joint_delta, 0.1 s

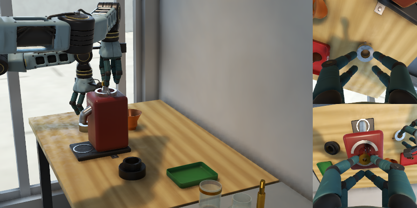R joints 85 6 -83 58 -98 93 156, 559 -17 245, 0 0 -100, 26 97 0, 20, tips 18 -19 130, 19 18 131, -19 7 128, -19 -7 128. L joints 43 16 -36 66 34 -96 40, 556 185 78, 0 -1 -100, -96 -28 0, 33, tips 19 25 131, 19 -24 131, -19 -24 131, -19 24 131. Torso joints 706. Base. Camera -90 -1253 642, 53 78 -33, 83 -56 1

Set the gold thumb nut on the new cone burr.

R503488495484504497332509t500495500i500506500m500510501r500491501 L500500500500500500500501t500500500i500500500m500500500r500501500 B500500500
